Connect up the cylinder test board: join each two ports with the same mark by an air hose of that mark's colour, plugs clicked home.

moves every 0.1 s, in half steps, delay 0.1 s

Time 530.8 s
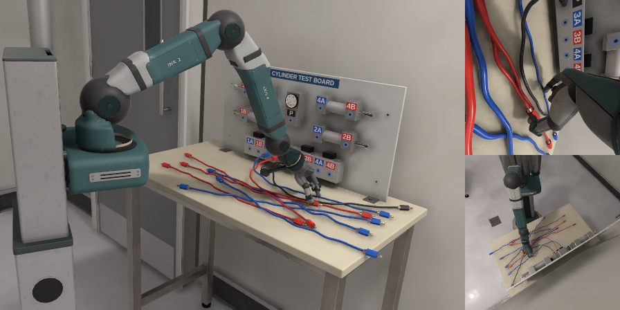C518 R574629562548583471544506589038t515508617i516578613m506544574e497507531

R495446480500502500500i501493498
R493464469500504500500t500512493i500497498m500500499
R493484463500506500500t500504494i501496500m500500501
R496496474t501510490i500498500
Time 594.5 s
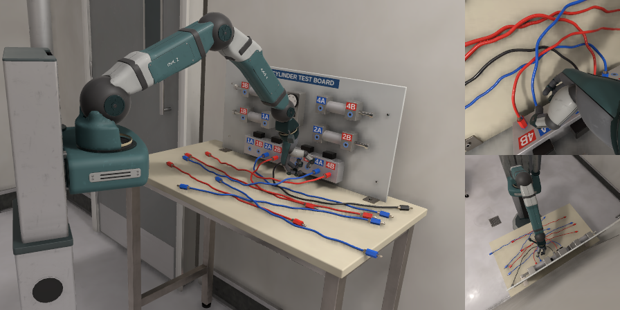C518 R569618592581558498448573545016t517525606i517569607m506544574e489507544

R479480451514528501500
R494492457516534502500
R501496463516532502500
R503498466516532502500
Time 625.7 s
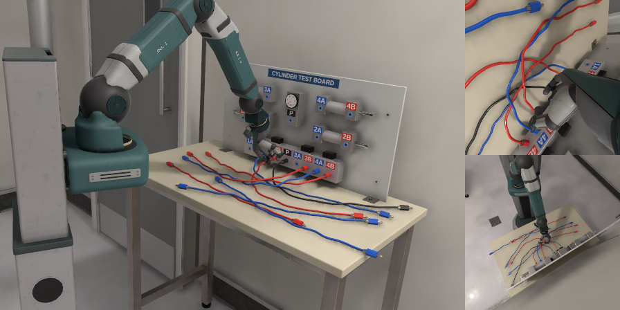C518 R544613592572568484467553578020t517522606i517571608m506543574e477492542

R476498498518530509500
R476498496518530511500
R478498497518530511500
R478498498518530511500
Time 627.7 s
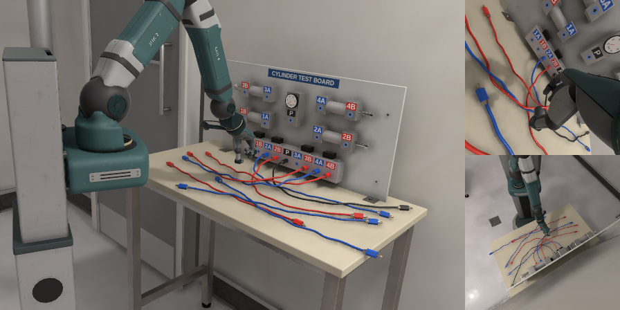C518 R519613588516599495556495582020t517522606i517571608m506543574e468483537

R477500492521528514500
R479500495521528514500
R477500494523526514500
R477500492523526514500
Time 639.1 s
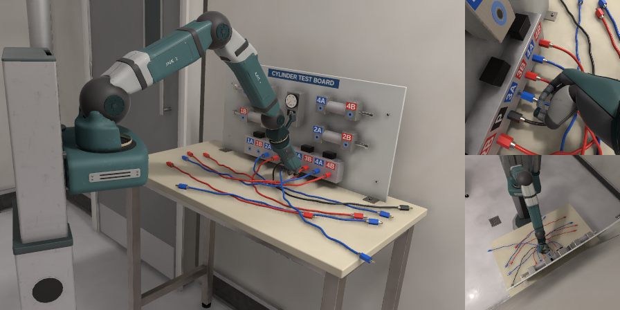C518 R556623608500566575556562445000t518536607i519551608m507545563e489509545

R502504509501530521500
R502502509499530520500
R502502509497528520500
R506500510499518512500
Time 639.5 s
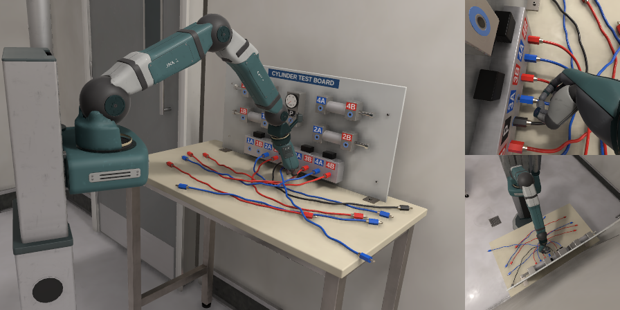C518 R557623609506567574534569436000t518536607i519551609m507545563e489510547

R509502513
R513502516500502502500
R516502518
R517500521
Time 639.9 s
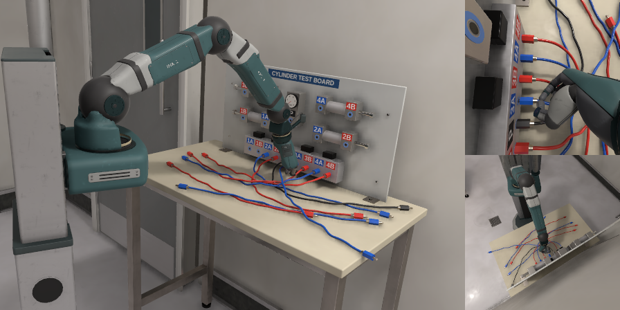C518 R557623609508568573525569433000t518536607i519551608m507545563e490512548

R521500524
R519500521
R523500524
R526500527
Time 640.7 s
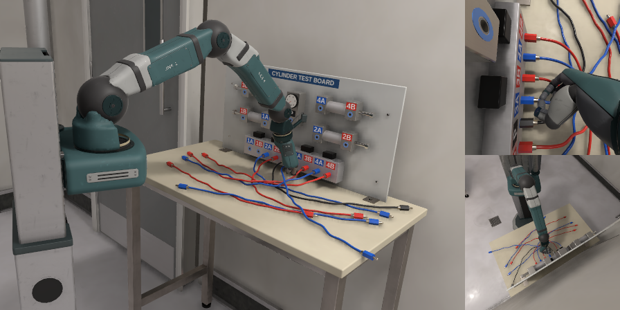C518 R558623611508568573524569432000t517538606i519552608m507545563e490515548

R531502531
R517502515t505524484
R502502499
R497502495
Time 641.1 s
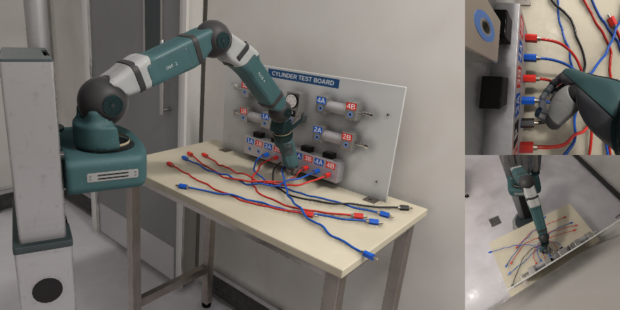C518 R558623611509568573524570432000t516538606i519552608m507545563e490514548

R495500497
R498500500t505525482
hold
hold
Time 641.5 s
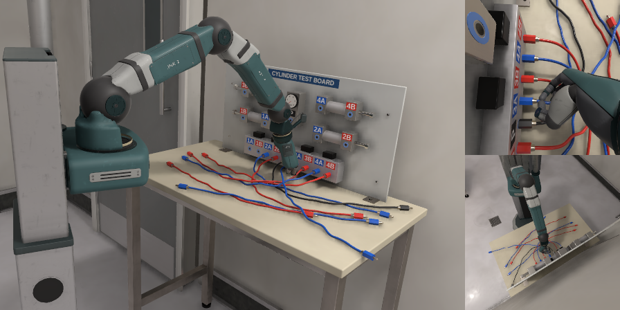C518 R558623610508568573525569433000t516537607i519551609m507545563e490512548

hold
hold
R498502500t504518488i504485486m500500502
Rt502503497i500503496m500499504
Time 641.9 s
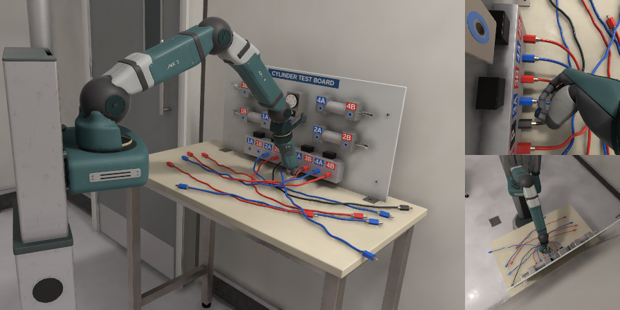C518 R558623610508568573525569432000t516537607i519551609m507545563e490512548

Rt501490499i498516498m500499509
Rt502487500i498518499m500499506
Rt501487501i498518500
Rt500494500i498513500m500500505
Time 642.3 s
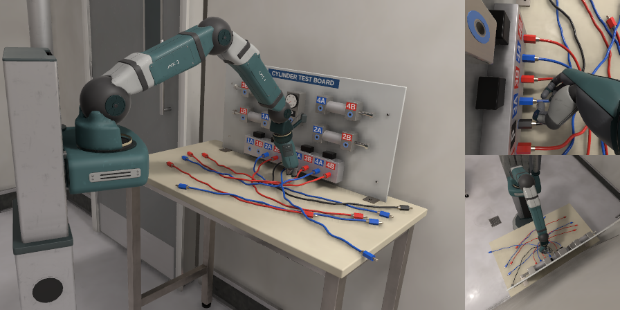C518 R558623610508568573525569432007t517530606i518562606m507543570e490512548

Rt500499500i499509500m499501506
R497498497t500501500m499501506
R494486484500502500500i499503501
R487472468500504500500
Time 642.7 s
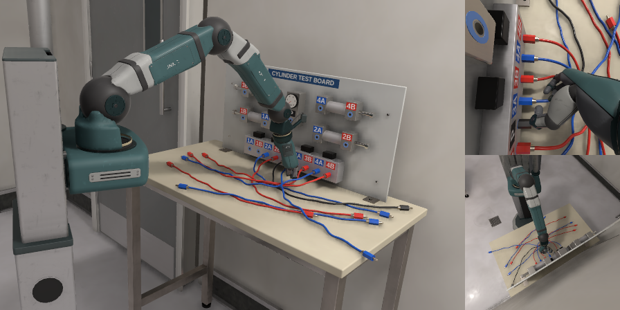C518 R557623609508568573525569432019t517524606i517573607m506544575e490512547

R474462454500504500500i499500501m500500499
R465458450500504500500i500499501m501500498
R466464456i500497500
R471474468i501495500
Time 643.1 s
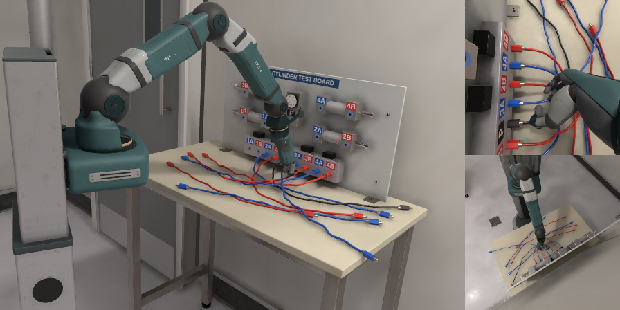C518 R553616601510568573523570432019t517525606i516574608m506544576e486501542

R484486482
hold
R498500500
hold
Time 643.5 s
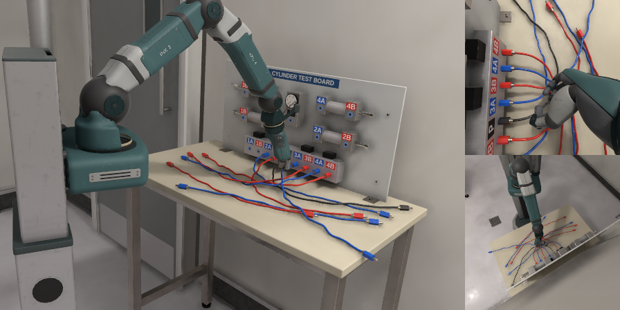C518 R549612596511568573523569432016t517525606i517569608m507544575e483496539

R500498500
R500492500e500492500
R500480500e500480500
R500464500e500466500
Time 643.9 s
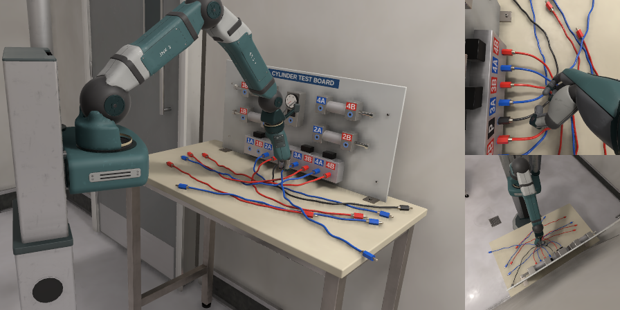C518 R549612596510568572523569432016t517525606i517569608m507544575e483495539

R500452500e499456498
R500448500e497452497
R500454500e498456500
R500456500e500458500
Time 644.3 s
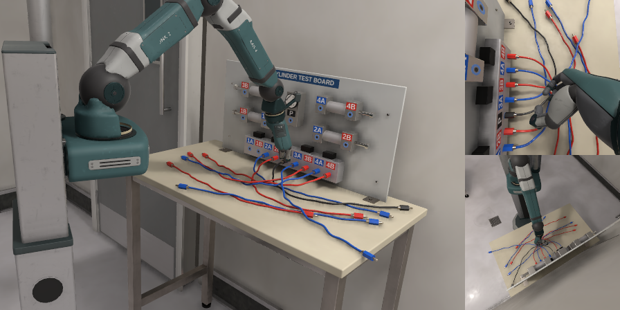C518 R549602596510568573523569432016t517525606i517569608m507544575e482487539

R500458500e500458500
R500458500e500458500
R500460500e500458500
R502458500e500458500
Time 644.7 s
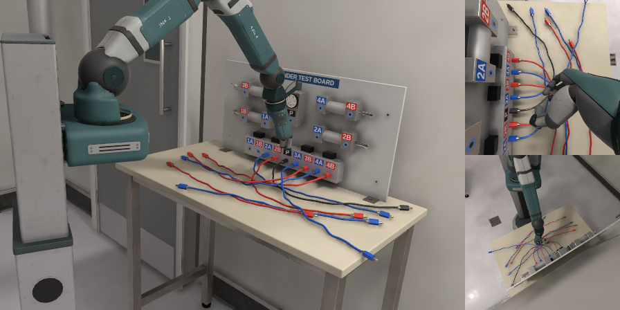C518 R549593596510568572523569432016t517525606i517569608m507544575e482478539

R500460500e500460500
R500462498e500460500
R500468500e503462503
R500480500e505474503
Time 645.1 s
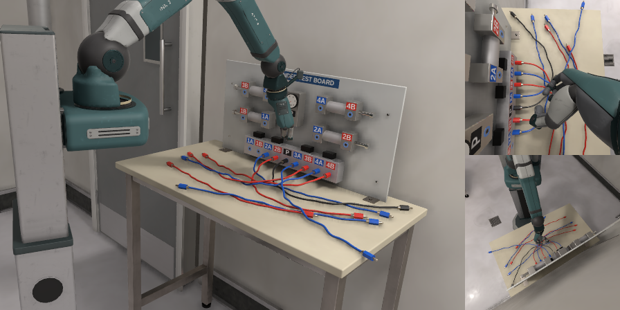C518 R549585596510568572523569432016t517525606i517569608m507544575e482469539

hold
hold
hold
hold
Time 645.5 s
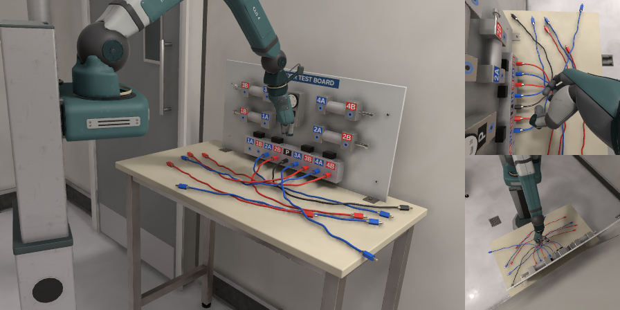C518 R549583596510568572523569432016t517525606i517569608m507544575e483466539

hold
R487506495501492496500t499497500i499503500
R472514489500484492500
R457522483501476490500
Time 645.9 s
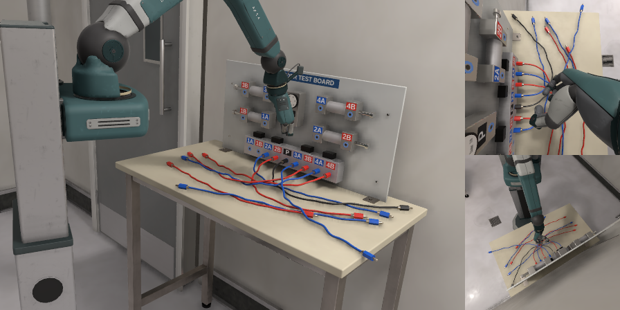C518 R548583596510568573525569432017t517525606i517569608m507544575e483466539

R447528480500470485500
R441530479498468483500m500500499
R439530478498466483500
R437532478496466483500
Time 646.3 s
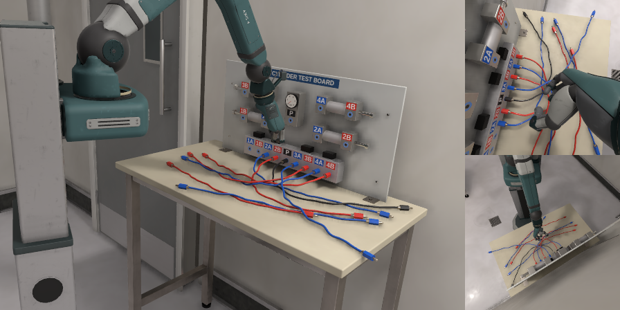C518 R537588592502568574545565439021t517522606i517572608m507544575e480463539

R437532478496466483500
R439532478496466483500
R439530478496466483500
R439530480496466483500
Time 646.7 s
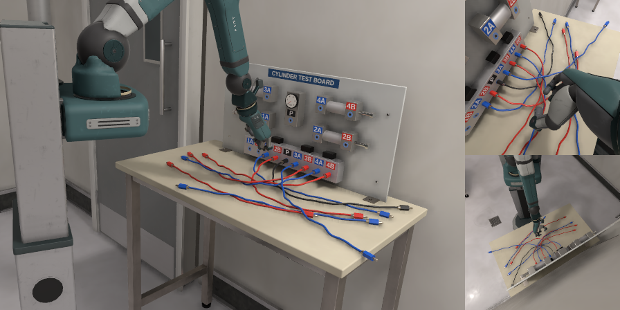C518 R524595587492570571567557452021t517522606i517572608m507544574e479463540

R439530480497466481500
R441530481497468481500
R441530481495468480500
R441530481494468482500
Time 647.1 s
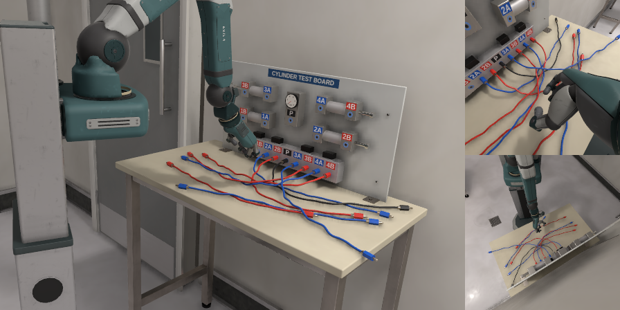C518 R512602582486573566584545468021t516522606i517572608m507544574e480466543

R440530483495468480500
R440530483495468480500
R440528483495468480500
R440528483495468480500
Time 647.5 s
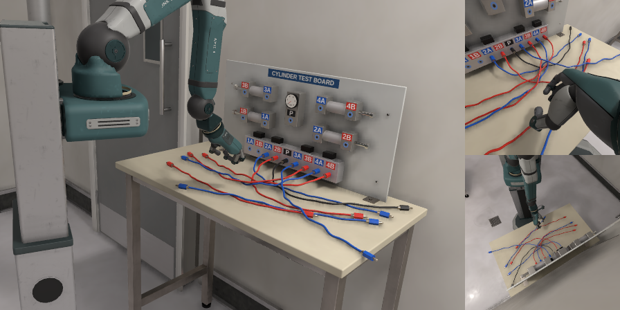C518 R499608578482578559594531488021t516522606i517572608m507544574e481472548

R442528483495468478500
R442528483495468478500
R442528483495468480500
R444526484495470480500
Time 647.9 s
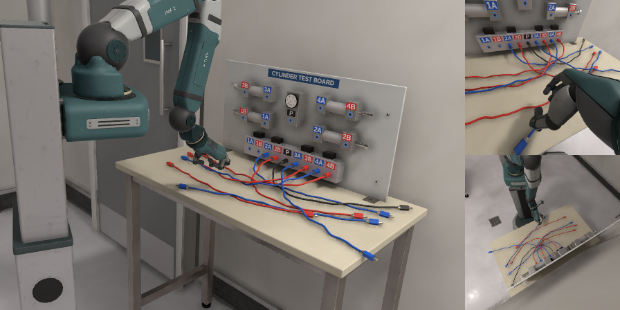C518 R487614574481584552598516510021t516522606i517572608m507544574e482482555

R448524485497472481500
R458522487496476483500
R467516492497480487500
R480508497
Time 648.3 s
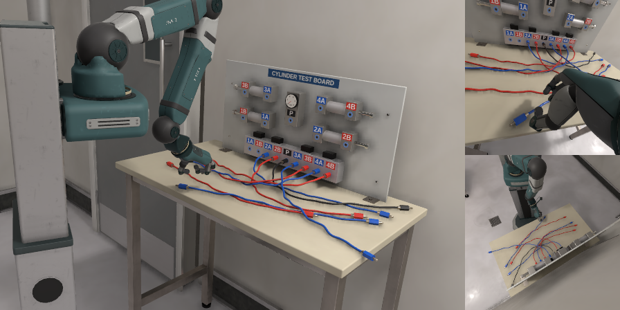C518 R477620570484588545595503530021t516522606i517572608m507544574e482493562

R492502500
R498500500500500500500
R500500500
hold
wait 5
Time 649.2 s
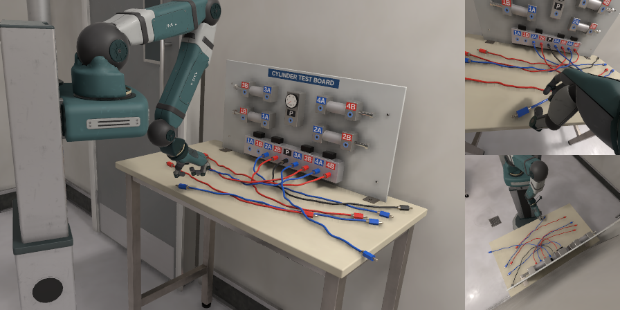C518 R475621569484589544594500535021t516522606i517572608m507544574e481496564

R503516511500498500500
R506532518
R505540522500498500500
R505540520500498500500
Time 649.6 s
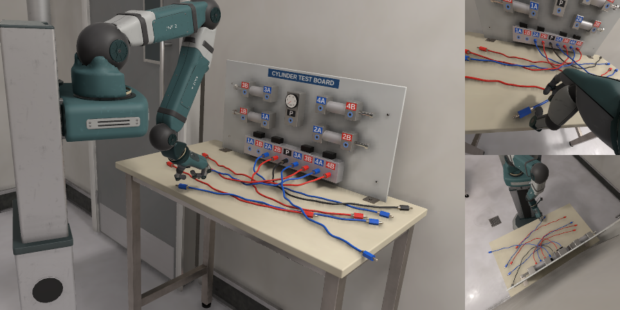C518 R475625572484589543593500536021t516522606i517572608m507544574e481499565

R505536514500498500500
R504534507
R501526502
R500518500
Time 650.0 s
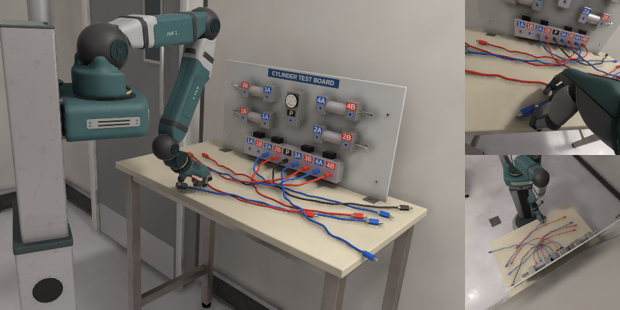C518 R476633575483589543593500537021t516522606i517572608m507544574e481506567

R500508500
hold
hold
Rt501505500i501495500
R500500500
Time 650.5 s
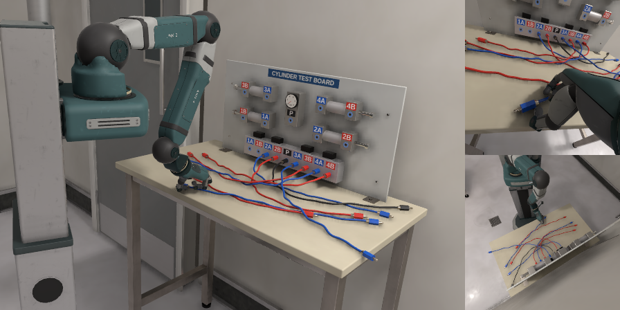C518 R476634575483589543593500537021t516522606i517572608m507544574e481509567

Ri501495500
Ri500495500
Rt500501500i500495500
Rt499497500i500495500
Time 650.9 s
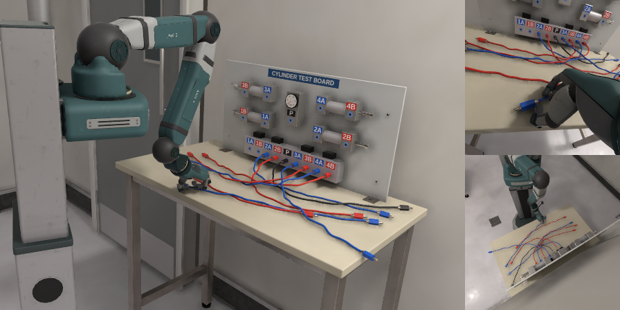C518 R476634575483589543593500537013t517527606i518566608m507544574e481509567

Ri501495500
Ri501495500
Ri501495500
Rt500499500i500495500
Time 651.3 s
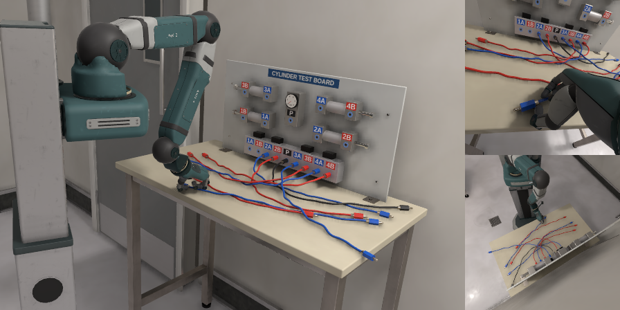C518 R476634575483589543593500537012t517524606i518560608m507544574e481509567

Ri500495500
Ri500495500
Ri501495499
Ri501495499
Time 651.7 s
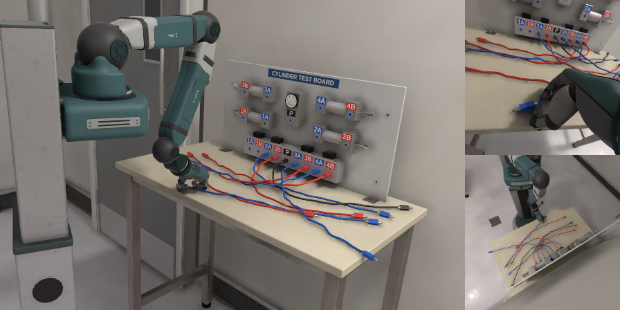C518 R476634575483589543593500537010t517524606i519554609m507544574e481509567

Ri501495498
Rt500503499i500498498
Rt501512496i501492494m500500498
Rt502520493i503485489m500500497
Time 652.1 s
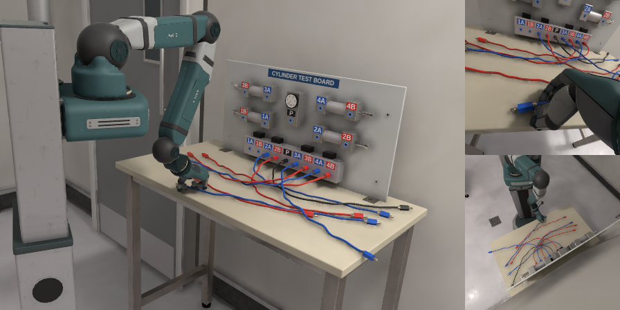C518 R476634575483589543593500537008t516524606i520549607m507544574e481509567

Rt504525489i505480484m500500497
Rt502520491i503483487m500500497
R500496500t502517491i503484488m500500497
R500488500t502518489m500500497
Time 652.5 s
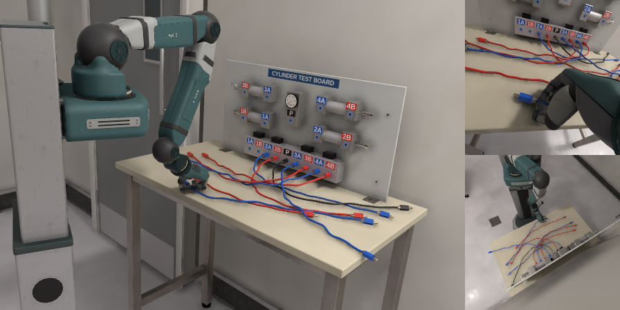C518 R476634575483589543593500537000t517532607i520548607m507544571e481509567

R500480500t502519488i504482485m500500497
R500476500t503519487m500500497
R500480498i505481484m500500497
R500488498t503520486i505481483m500500497
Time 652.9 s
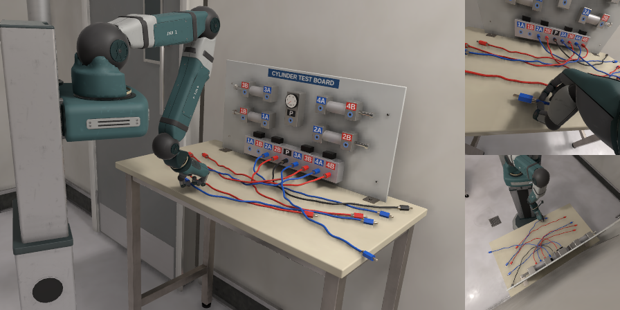C518 R476631575483589543593500537000t517533608i520549608m507544567e480505567

R500496500i505480483m500500497
Rm500501498
Rt503521485i505479482
hold
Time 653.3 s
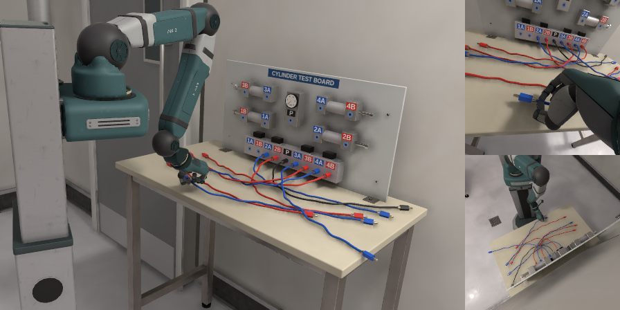C518 R476629575483589543593500537000t517533607i519550608m507544563e480503566

R494500507500496500500t503522484i505479481
R482498520500492500500
R470494536500486500500t504523483i506478480
R459492547500480500500
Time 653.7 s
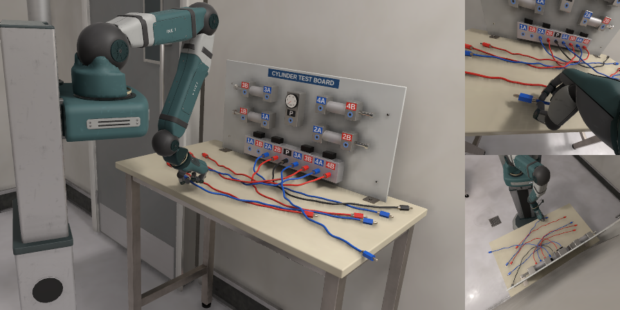C518 R474629576482589543592500539000t517534607i520550608m507545563e478503568

R451492556500476500500t504524482i506477479
R446492560500476500500
R443490564500476500500
R440490565500476500500
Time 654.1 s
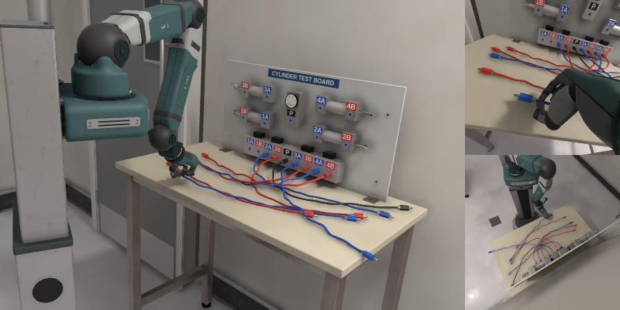C518 R466628586476589540586500551000t517534607i519550608m507545563e467499573

R441490563500478500500
R441490563500480500500
R441490563500480500500
R440490565500480500500
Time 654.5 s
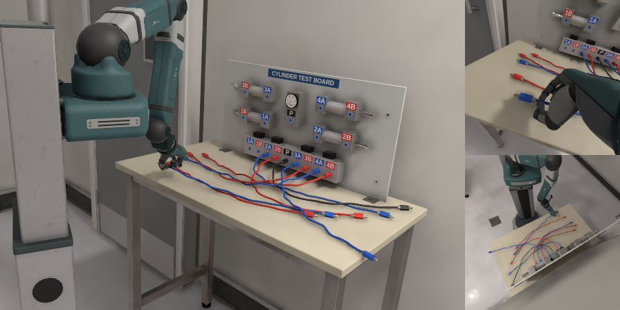C518 R454626599470589535576500565000t517534607i519550608m507545563e454494577

R441490563500482500500
R443490564502484500500
R446490560502484500500
R449492555500486500500
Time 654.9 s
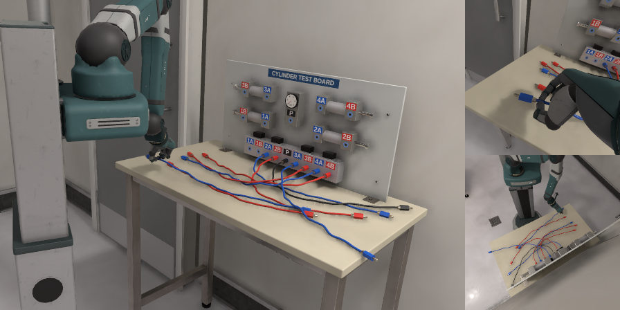C518 R440624614465589530565500576000t517534607i519550608m507545563e443491579

R456492545500488500500
R466494535500492500500
R478496523
R489498512500498500500
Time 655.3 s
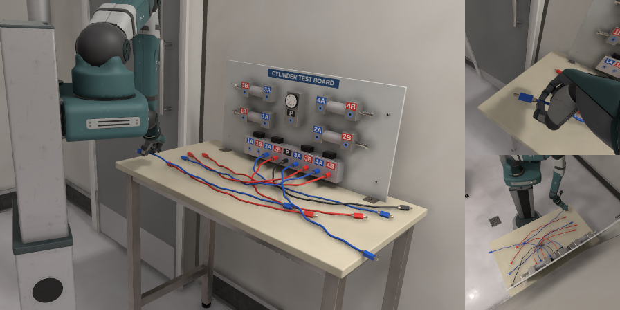C518 R431623623463589527558500581000t517534608i519550608m507545563e436490579

hold
R500498498
hold
R499498512499502504500
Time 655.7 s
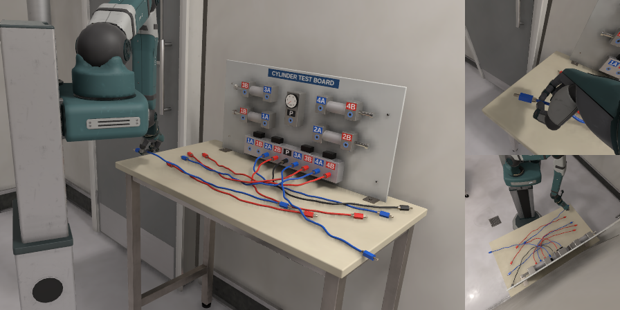C518 R430622625462589527557500582000t517534608i519550608m507545563e435489579

R493496535498508510500
R491492560494512515500
R491488576491518520500
R501484579490524522500
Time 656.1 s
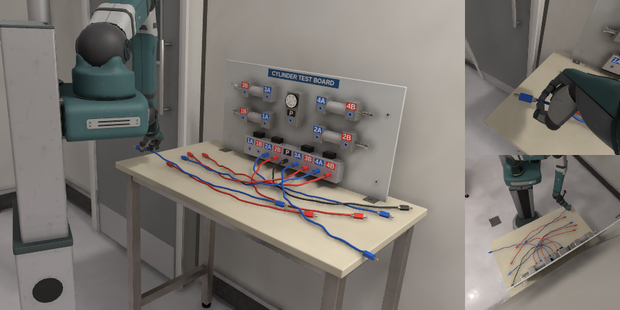C518 R428621631458587527561505579000t517534608i519550608m507545563e434489579

R513482571492528523500
R528482559493530521500
R540482545493530521500
R551482534493532519500
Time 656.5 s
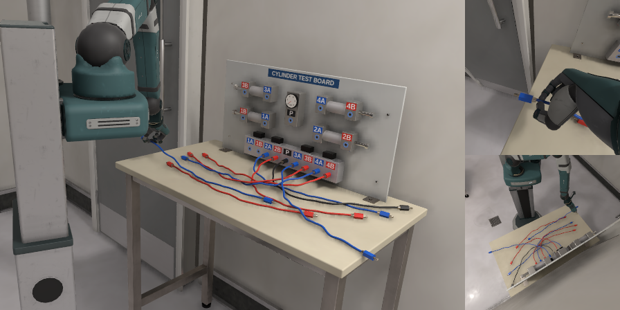C518 R430618647450581530573521565000t517534608i519550608m507545563e435489579

R562480524494534517500
R568482515494534517500
R572482508494534515500
R574484502494534515500
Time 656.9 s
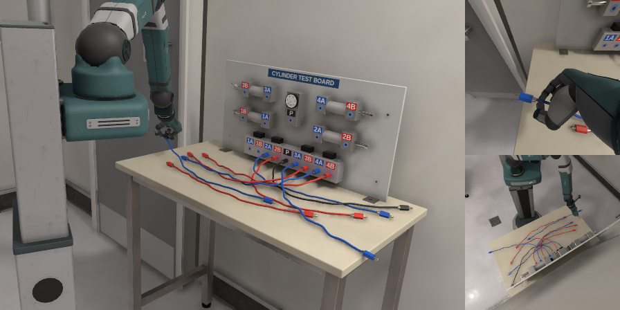C518 R441614653447576538583535545000t517534607i519550608m507545563e441487578

R575488498494534515500
R574494494494534515500
R575498490496534516500
R572502485496534516500
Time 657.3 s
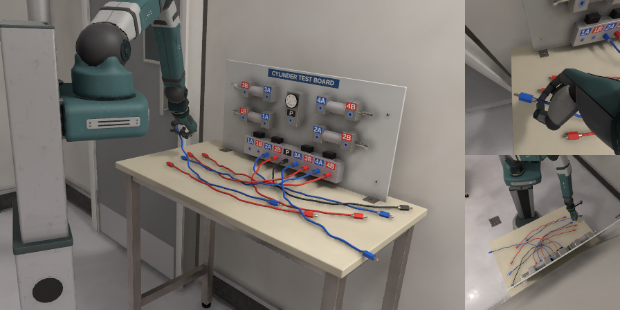C518 R454611653449572547586544525000t517534607i519550608m507545563e448486576

R571506481497534514500
R570510476497536514500
R571512473497536514500
R568516470497536514500
